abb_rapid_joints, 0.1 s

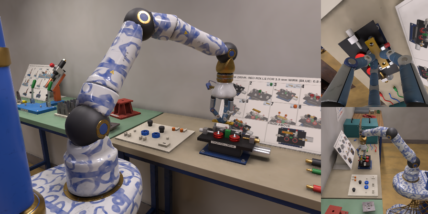R joints -3 35 -42 86 27 67 16, 526 -211 113, 4 2 -100, 49 -87 0, 7, tips 0 -7 147, 18 11 147, -7 3 147. Torso joints 503. Base. Camera -300 -450 389, 82 52 -26, 53 -85 -2
MoveAbsJ [-2.8,35.1,-41.8,86.3,27.0,67.0,16.4], vmax, fine, tool0;
g_MoveTo 7.5;
Set_thumb [0.0,-6.7,146.6];
Set_index [18.3,10.8,147.4];
Set_middle [-6.8,2.7,146.8];
Set_torso [502.7];
Set_base [0.0,0.0,0.0];

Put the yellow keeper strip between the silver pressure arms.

MoveAbsJ [-2.9,34.7,-41.7,87.4,27.2,65.9,16.1], vmax, fine, tool0;
g_MoveTo 0.0;
Set_thumb [0.0,-1.0,143.2];
Set_index [8.7,5.3,142.9];
Set_middle [2.3,-1.4,141.4];
